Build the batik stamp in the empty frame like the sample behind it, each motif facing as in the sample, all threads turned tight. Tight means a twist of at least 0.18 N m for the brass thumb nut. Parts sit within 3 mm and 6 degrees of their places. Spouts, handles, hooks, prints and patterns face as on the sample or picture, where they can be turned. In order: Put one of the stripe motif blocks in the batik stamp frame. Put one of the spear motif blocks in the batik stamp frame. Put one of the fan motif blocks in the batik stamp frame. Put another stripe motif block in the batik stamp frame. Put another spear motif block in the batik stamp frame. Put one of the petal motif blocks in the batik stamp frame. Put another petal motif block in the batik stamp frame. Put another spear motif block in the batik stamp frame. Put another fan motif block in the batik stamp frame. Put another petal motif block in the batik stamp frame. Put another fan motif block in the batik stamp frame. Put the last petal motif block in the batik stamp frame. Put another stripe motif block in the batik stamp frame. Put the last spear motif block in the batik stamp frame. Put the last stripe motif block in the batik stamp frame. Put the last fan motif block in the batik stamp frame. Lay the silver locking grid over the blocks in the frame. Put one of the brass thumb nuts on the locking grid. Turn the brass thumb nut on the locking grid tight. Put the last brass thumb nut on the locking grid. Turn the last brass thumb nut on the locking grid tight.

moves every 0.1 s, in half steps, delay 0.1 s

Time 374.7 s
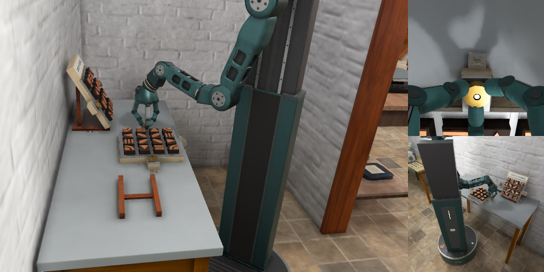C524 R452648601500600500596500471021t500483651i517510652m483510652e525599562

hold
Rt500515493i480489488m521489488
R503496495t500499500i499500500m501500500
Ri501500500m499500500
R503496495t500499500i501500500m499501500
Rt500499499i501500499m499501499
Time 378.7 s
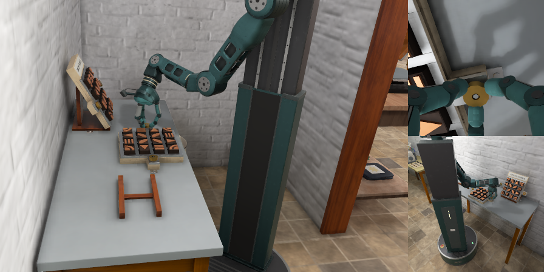C524 R452648601501600500556500583022t500481652i517510651m482510652e513592576

R500500500500592500500t500530482i468482475m536479472
R501498503502594501500i465480472m536479471
R501498503502590501500
R502498504502560501500m535480472
R504498505500528500500
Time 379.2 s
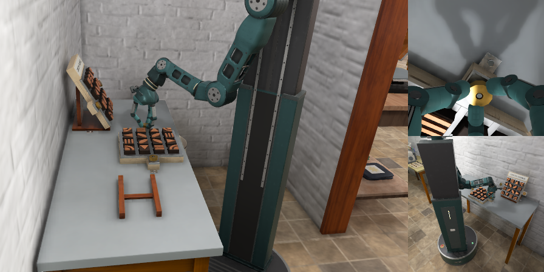C524 R451648600500600500598500522020t500484651i519511652m484509651e522597567

R504498505
hold
R504498505500510500500
R505498503501540498500
R505498503501568498500
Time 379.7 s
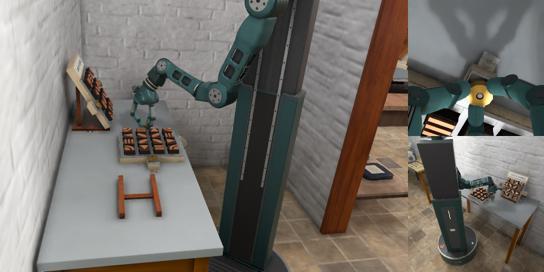C524 R451648601500600499599500515020t500484651i519511652m484509651e523598566

R505498503500558500500m536481472
Ri464480472m537480471
R505498496500510500500t500526484m539479470
Ri466482473m539479470
Rt500520488i473486481m532483479
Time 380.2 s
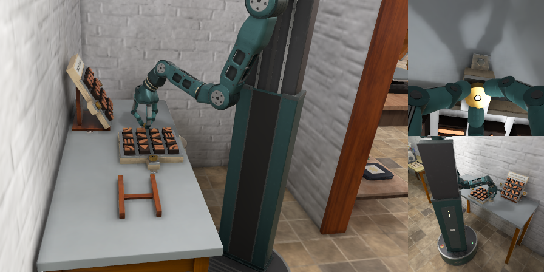C524 R451648602500600500599500486020t500485651i516509651m481511653e524599564

Rt500507497i490495495m512494495
Rt500499500i501500500m500500501
R503496495t500499500m499500500
Rt500499500i501501500m499501500
R505496496t500499499i501500499m498501499
R504494498t500494499i504502499m496503499
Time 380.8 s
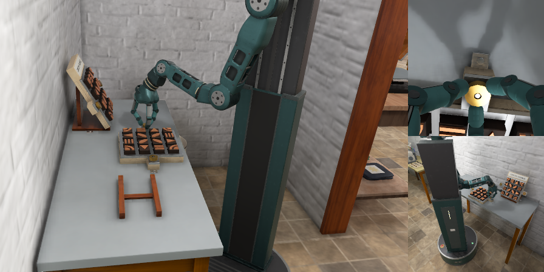C524 R451647601500600500599500484026t500482652i519511652m479512653e524599563

R503488499t500486500i510506500m492505500
R502478501t500482501i513508501m490506500
R502460504t500488501i509505501
R508444509
R518434520
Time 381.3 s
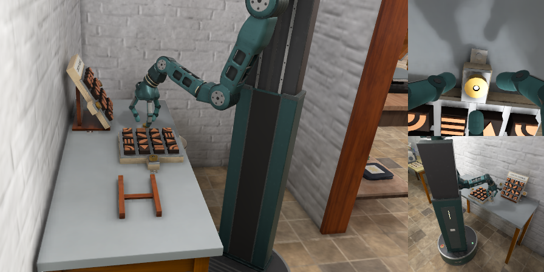C524 R452642601500600500599500484054t500464652i531518652m470517653e524599564

R527434529
R526444531
R523456527
R517472519
R510482511
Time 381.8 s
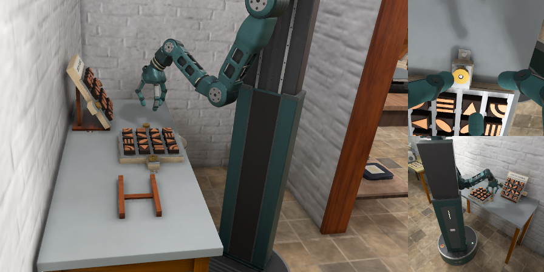C524 R458627608500600500599500484056t500464652i531518652m468518653e523597568

R504492505
hold
hold
hold
hold
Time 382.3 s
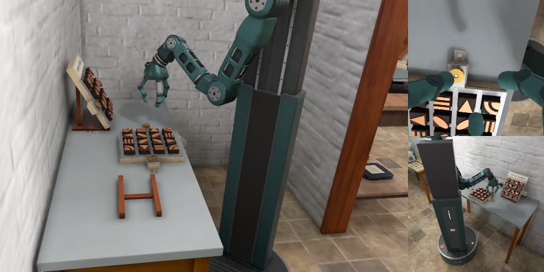C524 R459625609500600500599500484056t500464652i531518652m468518653e522597569

hold
hold
hold
hold
hold
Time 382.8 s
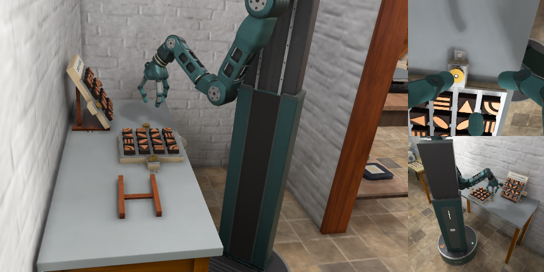C524 R459625609500600500599500484056t500464652i531518652m468518653e522597569

done
